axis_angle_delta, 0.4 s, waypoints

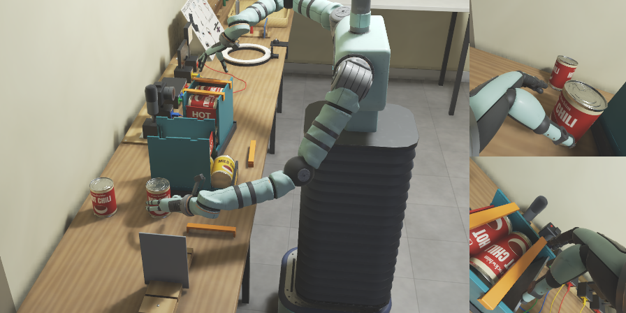R 528 -205 272, 0 0 -100, 100 0 0, 81, tips 13 -10 103, 18 89 104, 3 90 105. L 587 401 84, 43 -77 -47, -87 -49 0, 81, tips 13 11 103, 18 -89 104, 3 -90 105. Base. Camera 149 1838 1177, 12 -84 -53, -99 -14 -1

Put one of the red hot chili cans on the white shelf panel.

right position: 0.0 0.0 0.0
left position: 2.7 -4.5 -2.8; rotation: 0.96 0.23 -0.18 0.2; thumb: 0.0 0.0 0.0; index: 0.0 0.0 0.0; middle: 0.0 0.0 0.0
